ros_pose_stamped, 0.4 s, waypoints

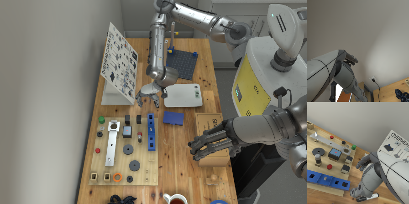R 474 -236 137, -7 9 -99, 93 -36 -10, 66, tips 12 10 134, 25 92 136, 7 92 135, -11 43 71. L 384 288 659, 49 4 -87, -87 -1 -49, 104, tips 9 10 133, 25 -112 135, 6 -113 135, -11 -113 131. Base. Camera 571 541 1229, -9 -58 -81, -99 16 0
right_pose: {position: {x: 0.4739, y: -0.2361, z: 0.1368}, orientation: {x: -0.825, y: -0.563, z: 0.004, w: 0.057}}
right_gripper: {position: 0.0656}
right_thumb: {thumb_x: 0.0119, thumb_y: 0.0100, thumb_z: 0.1341}
right_index: {index_x: 0.0253, index_y: 0.0918, index_z: 0.1356}
right_middle: {middle_x: 0.0067, middle_y: 0.0919, middle_z: 0.1350}
right_ring: {ring_x: -0.0107, ring_y: 0.0433, ring_z: 0.0710}
left_pose: {position: {x: 0.3843, y: 0.2882, z: 0.6587}, orientation: {x: -0.692, y: 0.676, z: -0.168, w: 0.189}}
left_gripper: {position: 0.1037}
left_thumb: {thumb_x: 0.0088, thumb_y: 0.0100, thumb_z: 0.1331}
left_index: {index_x: 0.0249, index_y: -0.1124, index_z: 0.1349}
left_middle: {middle_x: 0.0065, middle_y: -0.1126, middle_z: 0.1353}
left_ring: {ring_x: -0.0113, ring_y: -0.1132, ring_z: 0.1313}
base: {forward: 0.0000, left: 0.0000, turn_left: 0.000}

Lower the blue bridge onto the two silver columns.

right_pose: {position: {x: 0.4771, y: -0.1422, z: 0.0753}, orientation: {x: -0.749, y: -0.662, z: 0.010, w: 0.010}}
right_thumb: {thumb_x: 0.0118, thumb_y: 0.0106, thumb_z: 0.1333}
right_index: {index_x: 0.0253, index_y: 0.0915, index_z: 0.1349}
right_ring: {ring_x: -0.0115, ring_y: 0.0433, ring_z: 0.0712}
left_pose: {position: {x: 0.3846, y: 0.2892, z: 0.6585}, orientation: {x: -0.691, y: 0.677, z: -0.169, w: 0.189}}
